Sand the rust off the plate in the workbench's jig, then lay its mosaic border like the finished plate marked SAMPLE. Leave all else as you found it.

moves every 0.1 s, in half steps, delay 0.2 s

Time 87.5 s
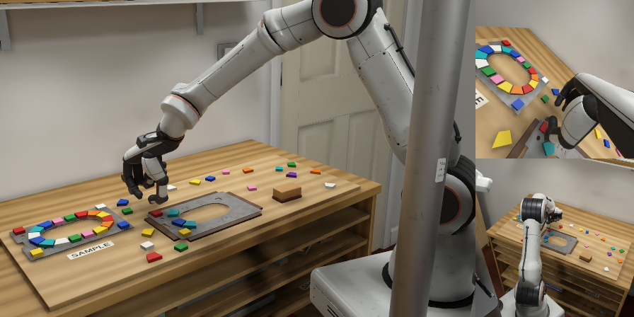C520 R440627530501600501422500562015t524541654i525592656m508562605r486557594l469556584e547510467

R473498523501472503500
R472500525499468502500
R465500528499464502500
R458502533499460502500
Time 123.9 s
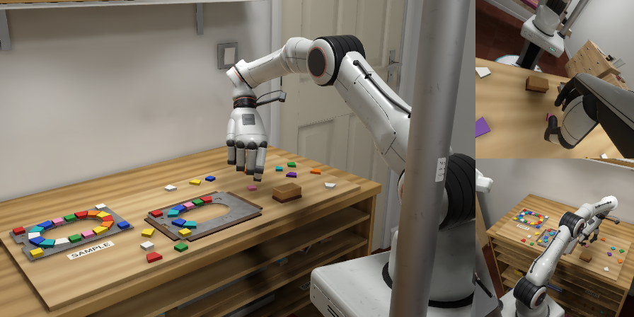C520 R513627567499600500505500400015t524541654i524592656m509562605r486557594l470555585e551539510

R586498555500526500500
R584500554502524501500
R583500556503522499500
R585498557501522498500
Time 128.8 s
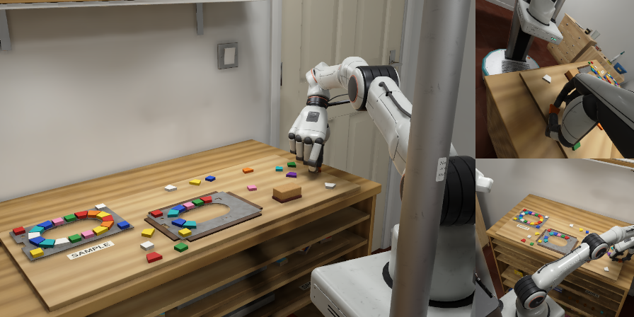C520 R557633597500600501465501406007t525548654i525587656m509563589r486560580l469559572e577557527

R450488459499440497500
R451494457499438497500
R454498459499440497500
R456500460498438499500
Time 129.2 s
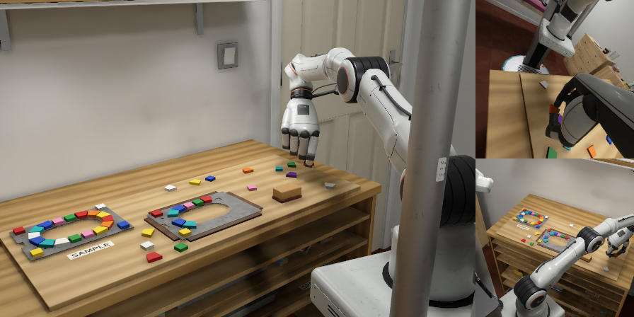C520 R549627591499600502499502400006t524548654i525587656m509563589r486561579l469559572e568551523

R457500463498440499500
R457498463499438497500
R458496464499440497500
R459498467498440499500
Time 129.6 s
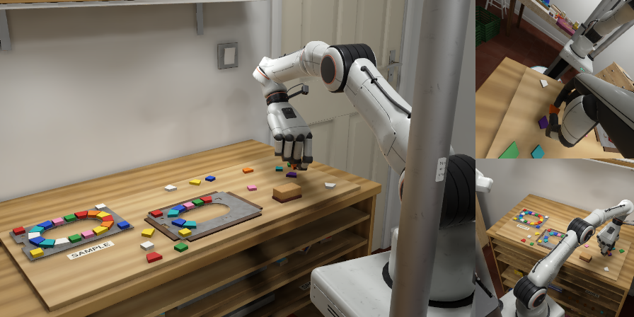C520 R540627584499600501538502407006t524548654i525587656m509563589r486561579l469559572e558543516

R461498468498440499500
R463498469501442498500
R462498466501440498500
R462498466500440500500
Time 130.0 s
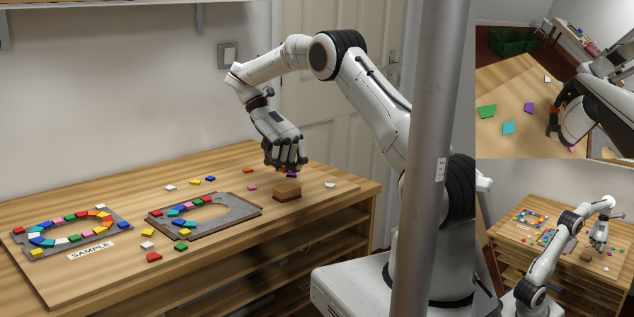C520 R530627577499600500579501438006t524548654i525587656m509563589r486561579l469559572e551535507

R463498469500440500500
R464496470500442500500
R461496468500440500500
R463496469500440500500
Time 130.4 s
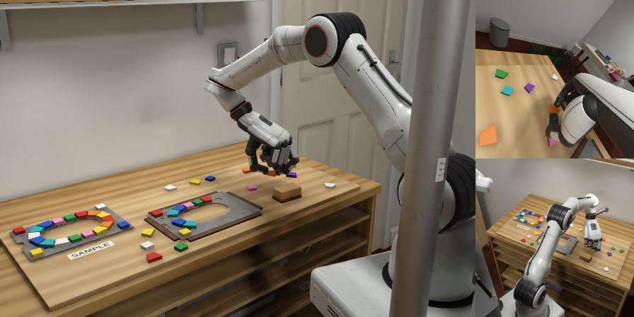C520 R521627570500600500598500479006t524548654i525587656m509563589r486561579l469559572e547526496

R463498469500440500500
R463498469502442501500
R461498468502442501500
R459496467500440500500
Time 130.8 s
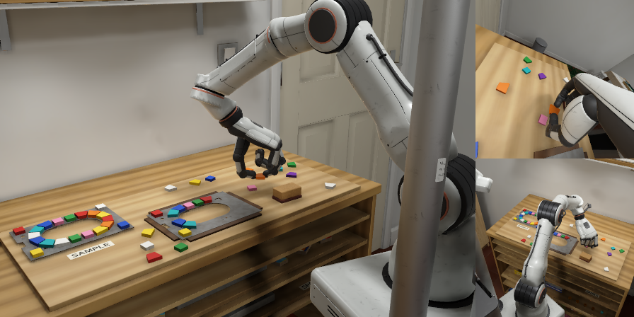C520 R513627564500600500598500520006t524548654i525587656m509563589r486561579l469559572e547518484

R459496467500440500500
R460498465499440502500
R458498464501440503500
R457498466501442503500
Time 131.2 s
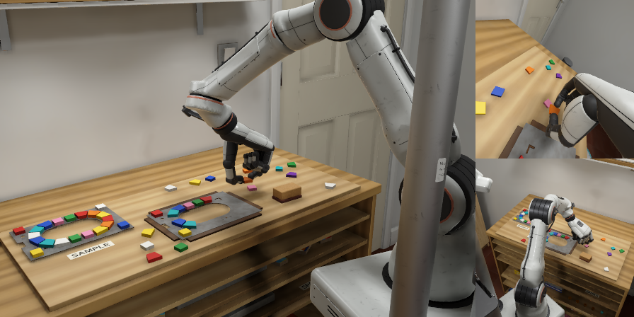C520 R503627557501600500576499565006t524548654i525587656m509563589r486561579l469559572e550511475

R457498463499442502500
R457502463499442502500
R464506470501454503500
R474512478501466503500
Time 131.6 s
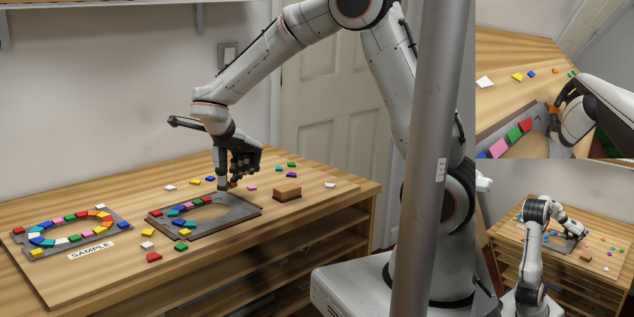C520 R493628549501600500539500592006t524548654i525587656m509563589r486561579l469559572e555507467

R487514490499482502500
R497512498499492502500
R502506501
R503502499
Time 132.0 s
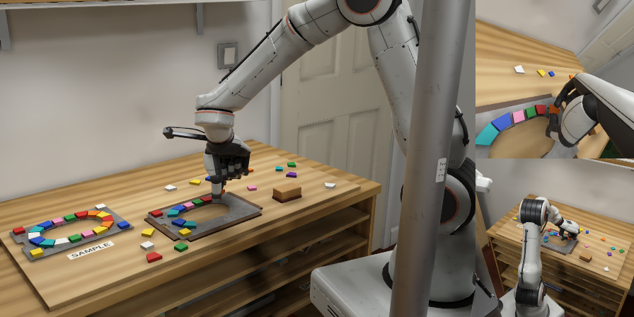C520 R486630544501600500513500599006t524548654i525587656m509563589r486561579l469559572e556505464

hold
R503498499
hold
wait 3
R504498500
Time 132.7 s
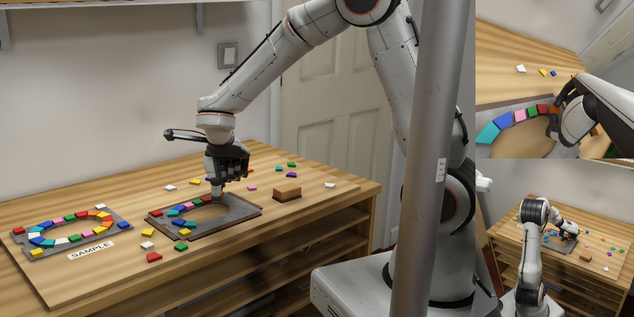C520 R486631544501600500512500599006t524548654i525587656m509563589r486561579l469559572e556505465

R505498503
Rt502507498i501493497
R503498499
hold
hold
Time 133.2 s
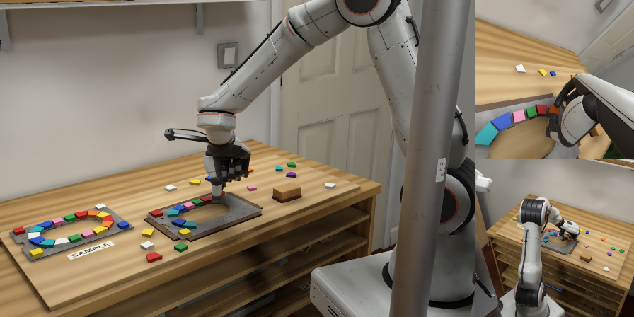C520 R486631545500600500512500599006t525548654i525587656m509563589r486561579l469559572e556505465

R502502501499502502500
R500508500499504502500
R500512500
R503512499
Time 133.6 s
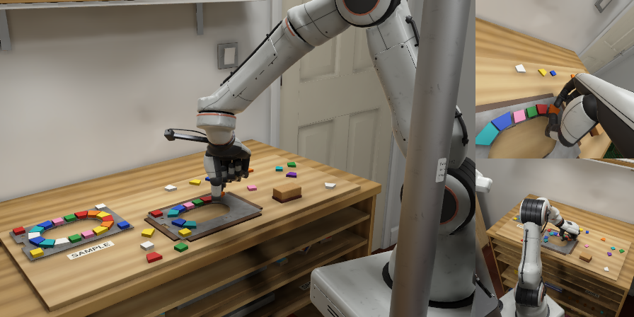C520 R486632545500600500513500599006t525548655i525587656m509563589r486561579l469559572e556505465

R503508499
R503506499t500505498i501495498
Rt500502499i500498499
Rt500499500i500501500
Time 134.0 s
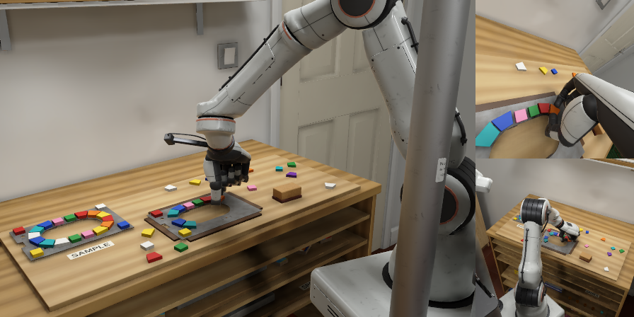C520 R486635545500600500514500599006t525548655i525587656m509563589r486561579l469559572e554506466

Rt500498500
Rt500498500i500502500
Rt500497500i499502500
Rt500496500i499504500
Rt500497500
hold
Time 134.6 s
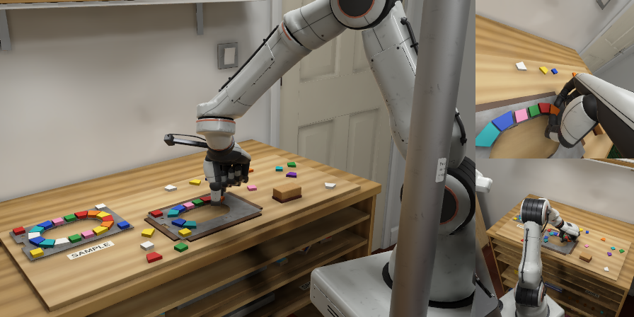C520 R486635545500600500514500599010t525545655i525590656m509563589r486561579l469559572e554506466

Ri500501500
hold
Rr501500500l499500500
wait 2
R503490499r499500500l501500500
R500480500
R492466507502504501500t500499500i500499500m500499506r499500504l501500503
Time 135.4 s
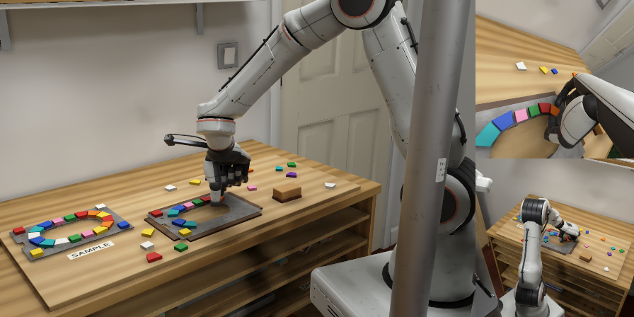C520 R486635545500600500514500599015t525542655i524593656m509563589r487561580l468559572e554506466

R478458515500510500500m500498510r500499506l501499505
R452468530500522500500t499499500i500500501m500498510r500495507l501497509
R430484545500532500500m499500508r500497507
R420498550500536500500m499501506r499501505l500500504
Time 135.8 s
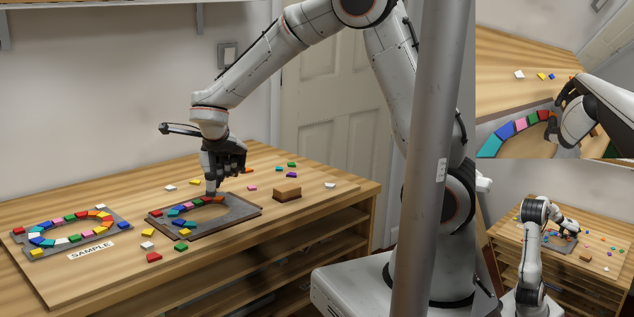C520 R484629546500600500517500598014t525541655i524592656m509562595r486560583l469558575e555506466

R421500549500538500500r500501505l501500502
R430500545500534500500m500500502r500500503l501500502
R436500542500530500500
R441504537502528501500m500500501r500499501l500499502
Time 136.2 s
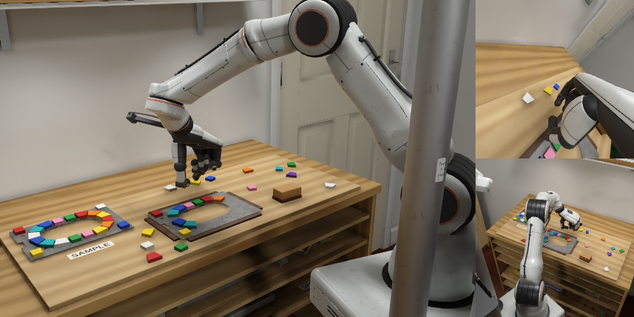C520 R465627557500600499545501589015t524541655i524593657m508562604r486558592l469556582e538519475

R452512530502522501500r500499501
R464520523502516501500
R480520514
R493514505502502501500
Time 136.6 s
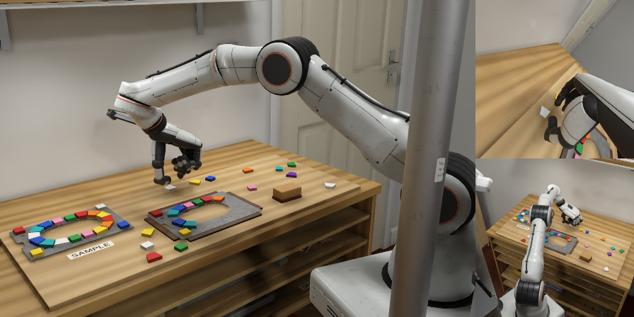C520 R454629565500600499562500579015t524541655i525593657m509562605r486557593l469555585e524537483

R500504500
hold
hold
hold
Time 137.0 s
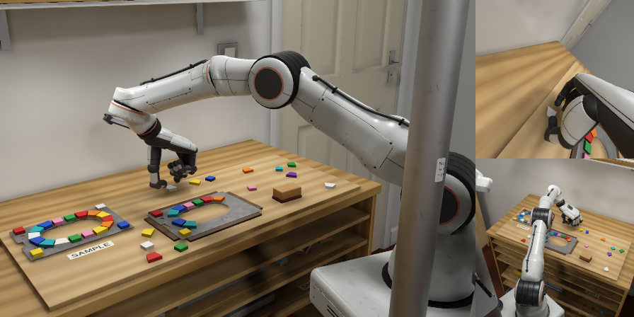C520 R452632566500600500564500577015t524541655i525593657m509562605r486557594l469555585e520544485

hold
R503506499
R502514501
R502518501
R503514499501502503500
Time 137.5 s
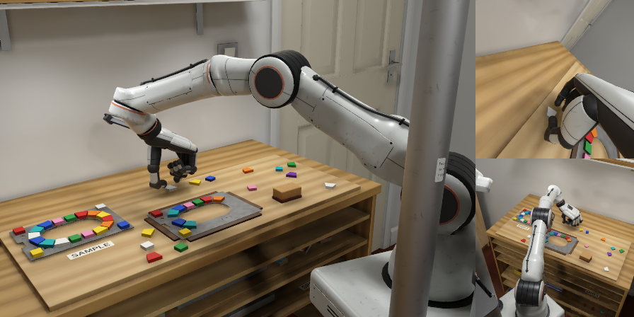C520 R452632566500600500564500577015t524541655i525593657m509562605r486557594l469555585e521544485

R503510499
R503504499500500500500
hold
hold
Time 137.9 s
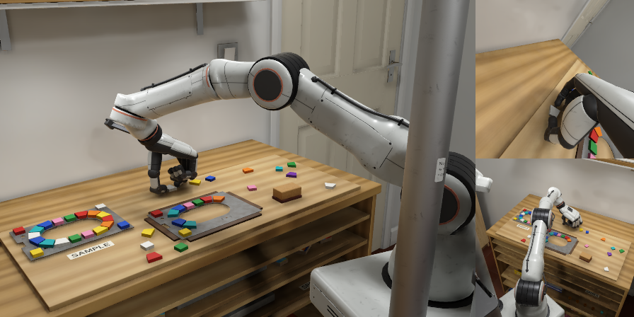C520 R452636566499600500564500577015t524541655i525593656m509562605r486557594l469555585e520545485

hold
Rt500505500i500495500
Rt500510500i501490501
Rt500501499i500498499m500500499l501500499
R502504497t501502498i501497498m500500496r500501497l501501497
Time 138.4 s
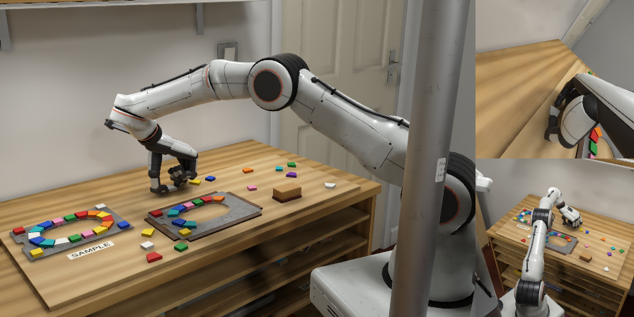C520 R452636567500600500564500577012t524543655i525591656m509562605r486557594l469555585e520545485

Rt501504497i501495497m500500495r500500496l501501496
Rm500500495r500500496l501501496
Rt500505499i500495499m500500496r500500496l501501496
Rt500505499i500494499m500500496r500500496l501501497
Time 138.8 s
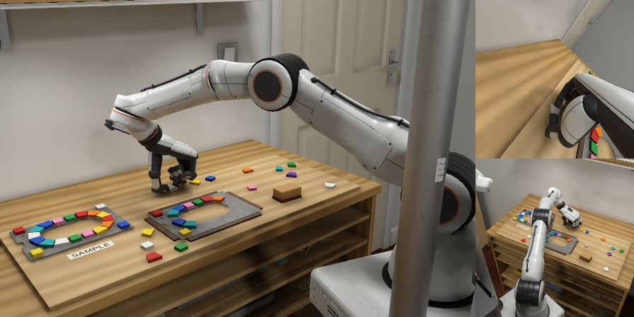C520 R452636567500600500564500577006t525547653i525587655m509562601r486557590l470556581e520545485

Ri501494499m500500496r500501496l500501497
Rt501506498i501494498m500500496r500501496l500501497
Ri501493498m500500496r500501496l500501497
R502496497m500500496r499501496l500501497
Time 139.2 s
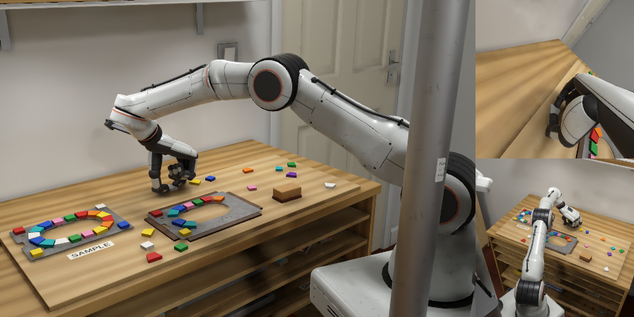C520 R452636567500600500564500577006t525547654i525587656m509562595r486558585l470557577e520545485

R502488497
R503474495500496500500m500502498r499502498l500501498
R503460490502488501500
R506456482502474501500
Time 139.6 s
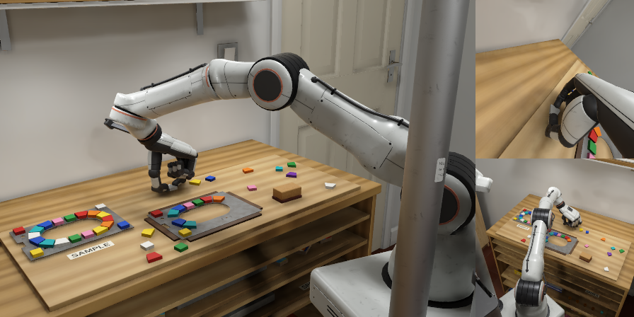C520 R452635566500600500564500577006t525547654i525587656m509562591r486559581l469559573e520545485

R509468468500456500500m500501499r500502499
R510480459500444500500
R509488457500440500500
R510494459500442500500
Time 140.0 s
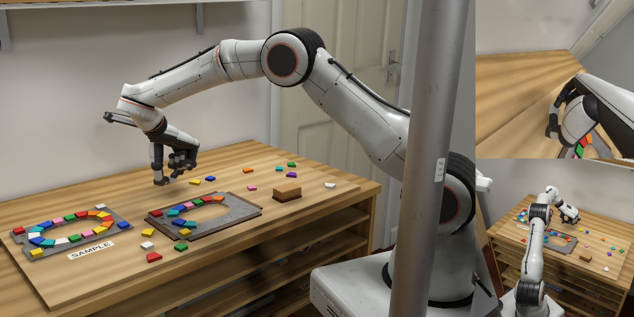C520 R452628561500600500543500590007t525547654i525587656m509564589r486561580l469559572e526533480

R510496459499440502500
R509496461499442502500
R509496464501442503500
R509498464501440503500
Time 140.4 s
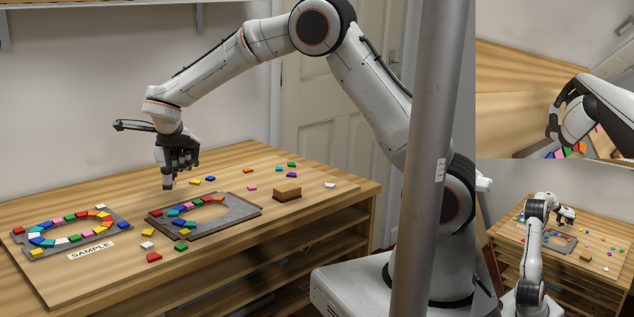C520 R454627553500600500499500600007t525547654i525587656m509564589r486561580l469559572e538518473

R508498466499440502500
R507496467499446502500
R507496472499452502500
R508496475499454502500
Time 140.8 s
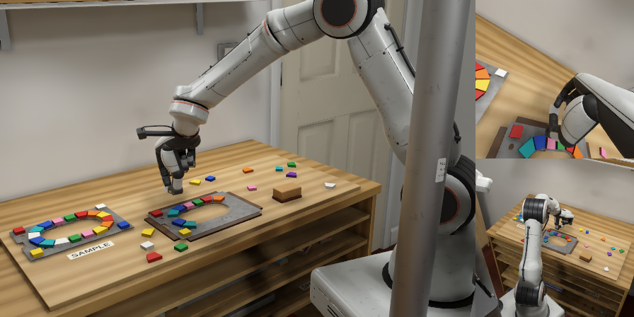C520 R455627545500600501456499590007t525547654i525586656m509564589r486561580l469559572e548510469

R507496481499462502500
R505498484499470502500
R505498484497474501500
R505498487497474501500
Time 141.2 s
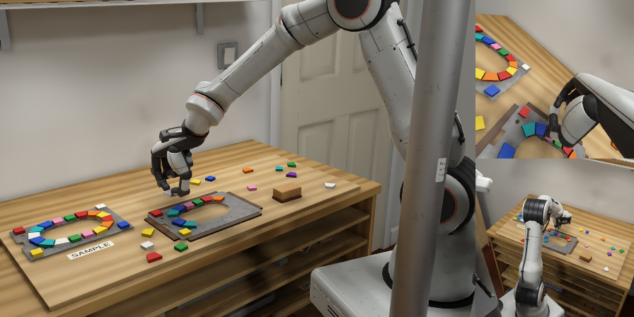C520 R456627540500600501430499572007t525547654i525586656m509564589r486561580l469559572e553507468

R504496486499474502500
R505498484500474500500
R505498484498474499500
R505498484497472501500
